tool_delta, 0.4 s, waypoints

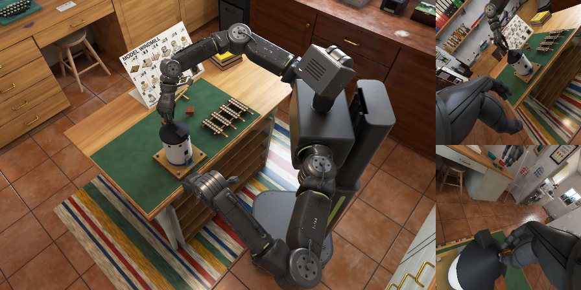R -219 942 852, -2 100 0, -23 0 -97, 7, tips 12 29 104, 20 49 105, 5 49 105, -8 35 50, -18 34 45. L -88 884 486, -2 100 -1, 57 0 -82, 50, tips 12 -8 104, 20 -70 105, 5 -71 106, -8 -34 55, -18 -33 50. Base. Camera 1226, -3 80 60, 100 3 0

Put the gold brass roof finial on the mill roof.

R500500508500500500493t500506498i499498500m500496498r500500500l500500500 L500500500500500500501t500499500i500500500r500500499l500500500 B500500500
